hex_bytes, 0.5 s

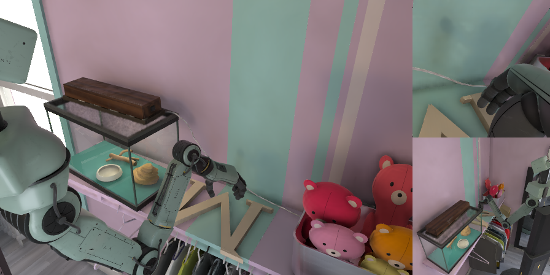R 63 754 950, 3 98 18, 98 -6 18, 65, tips 19 14 149, 27 99 150, 5 98 150, -16 99 145. Camera 864, 0 49 87, 100 0 0

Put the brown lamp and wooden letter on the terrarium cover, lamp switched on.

75085C9C88676F5AB46E5800800800800800800800800800800800800
